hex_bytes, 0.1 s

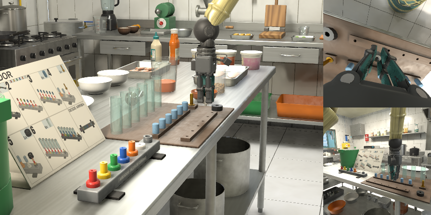R 149 414 1811, 0 100 0, -33 0 -94, 13. Base. Camera 1388, 0 24 97, 100 1 0

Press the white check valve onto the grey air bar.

7D09127AA800800800FED800800800
